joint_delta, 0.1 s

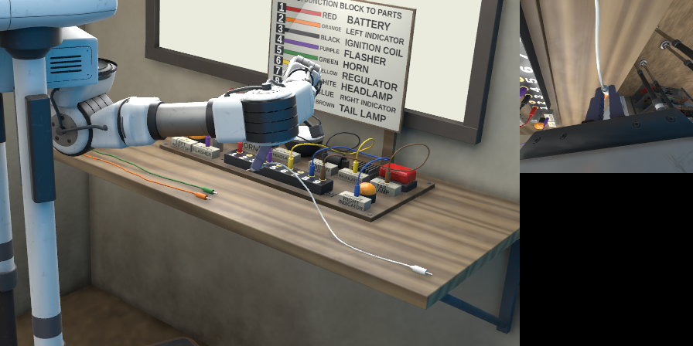R joints 54 100 -90 108 122 -85 92, 656 58 108, -28 25 -93, -65 -76 -1, 11. Torso joints 627. Base. Camera -218 -1372 727, 49 80 -36, 86 -51 5

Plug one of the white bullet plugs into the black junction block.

R476527507500458482461489 B500500500
